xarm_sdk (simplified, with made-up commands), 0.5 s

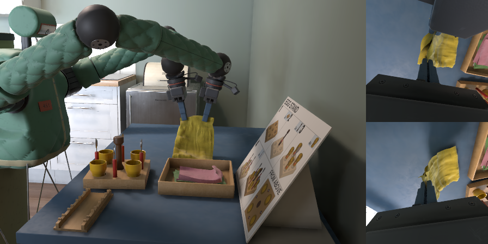R 798 22 143, -22 -2 -98, 12 -99 0, 3. L 717 13 144, 22 3 -97, 12 -99 0, 2. Base. Camera 994 -1276 419, -21 95 -22, 98 22 2
right.set_servo_cartesian([797.6, 21.9, 142.9, -179.9, 12.6, 6.6])
right.set_gripper_position(24)
left.set_servo_cartesian([717.3, 12.6, 144.4, -179.7, -13.1, 7.0])
left.set_gripper_position(18)
base.move(0.0, 0.0, 0.0)

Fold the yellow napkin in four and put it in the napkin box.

right.set_servo_cartesian([792.4, 58.8, 114.5, -179.8, 12.5, 6.7])
right.set_gripper_position(44)
left.set_servo_cartesian([712.2, 49.6, 116.1, -179.7, -13.0, 7.0])
left.set_gripper_position(0)
